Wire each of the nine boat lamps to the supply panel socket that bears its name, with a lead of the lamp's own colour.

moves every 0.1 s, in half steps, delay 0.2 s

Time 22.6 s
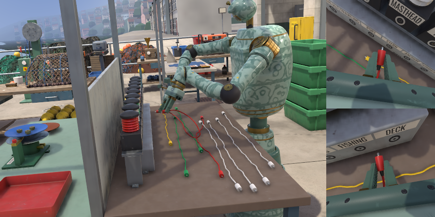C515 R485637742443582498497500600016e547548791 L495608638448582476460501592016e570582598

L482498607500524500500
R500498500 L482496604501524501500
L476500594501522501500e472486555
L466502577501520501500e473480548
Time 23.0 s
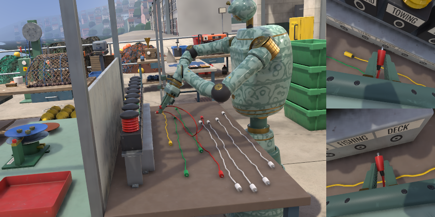C515 R485638742443582497494500600016e547548792 L491608661445582486476501597016e563582612

L459506552501516501500
L456508531501512501500
L461506514501508501500
L472504502
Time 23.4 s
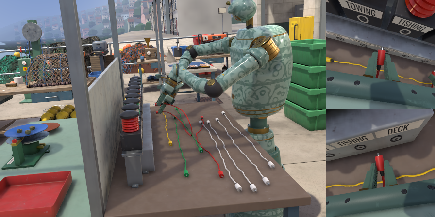C515 R485638742443582497495500600016e547548792 L484609678443582494490501600016e557579623

L484502497
hold
L501498499500500500500
hold
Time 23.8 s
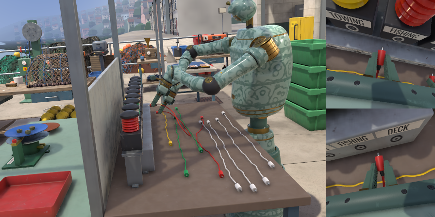C515 R485638742443582497494500600016e547548792 L478610680443582497494500600016e555577627

hold
R498500493 L499502504
R496502483 L495504514
R496506472 L492506525
R492508464 L488506532
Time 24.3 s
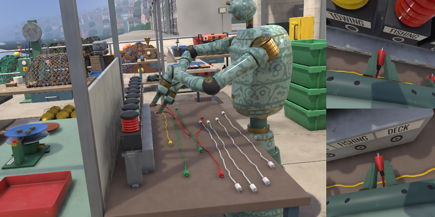C515 R484638741443582497495500600016e547548791 L478610680443582497494500600016e555577627

R488508462 L482506532
R484506467 L480504528
R483504477 L481502518
R482500487 L482500508
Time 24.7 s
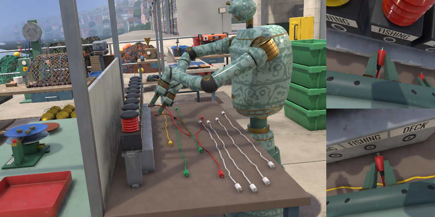C515 R482640734443582497495500600016e544550785 L474612686443582496494500600016e554575634

R481498494 L482498500
R480498498 L482498500
R480498498 L482500500
R477498499 L482498500
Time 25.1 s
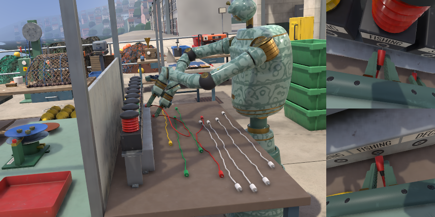C515 R478640731443582497494500600016e543552780 L470612688443582496494500600016e552572639

R473500500 L479498500
R470500500 L476498500
R474500499 L476498500
R474500499 L479498500
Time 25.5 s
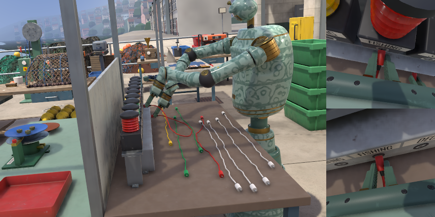C515 R476640731444583497495500600016e542552778 L468613688444583496494500600016e552570642

hold
hold
R484500499 L489498501
R494498500 L497498500
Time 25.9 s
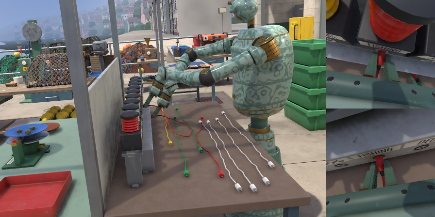C515 R476640731444583497495500600016e542553778 L467613688444583496494501600016e551569643

R501498501 L504498501
R506498500 L510498501
R506498500
hold
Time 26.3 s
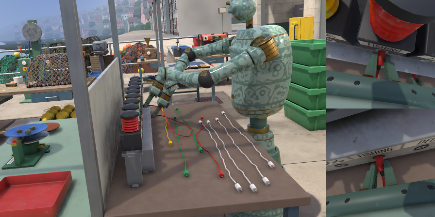C515 R476640731444582497494500600016e542552779 L467613688443582496494500600016e552571641

hold
R504498501500500500511 L506498500
L503498500500500497511
R510490501
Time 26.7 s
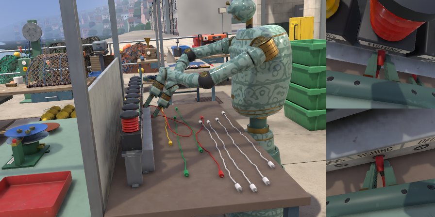C515 R476640731443582497494500600016e542552779 L467613688442582497494500600016e552571640

R513482501 L504496501500500500500
R519472503500506500500 L506492500
R526464504500512500500 L511484499e498496487
R530456505500520500500 L524468497500496500500
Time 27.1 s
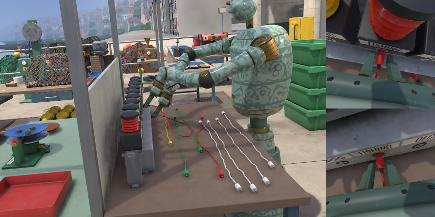C515 R478638731443582497494500600027e543551780 L468612688443582497494500600027e552571641

R533456505500528500500 L535456491500492500500
R533456505500534500500 L540456474500486500500
R530458505500536500500 L538462454500480500500
R529458507501538499500 L537476428500472497500
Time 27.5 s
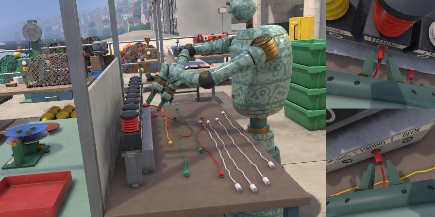C515 R484630732443582505509500600027e542544783 L472606688443582495491500600027e552571637

R530460508501538499500 L533490409500468497500
R530462508500540500500 L529498398499466499500e518520444
R530462508500540500500 L528502391499464499500e519518442
R528468514501538499500 L529504389499462499500e524520446
